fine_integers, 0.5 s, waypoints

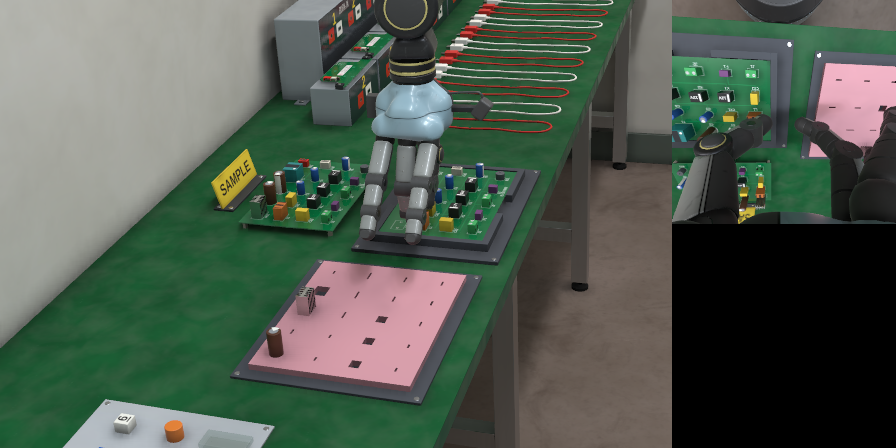R 563 136 67, -1 4 -100, -19 98 5, 30, tips 0 -28 176, 30 125 157, 0 25 178, -30 125 157. Camera -110 1329 736, 50 -74 -45, -85 -52 -9
56251,13580,6684,3027,-31154,-696,2998,0,-2826,17588,3034,12490,15661,0,2502,17786,-3034,12490,15671

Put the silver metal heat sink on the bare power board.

61430,33411,6617,2999,-31213,-375,2903,0,-2812,17601,3034,12504,15646,0,2492,17792,-3034,12483,15679
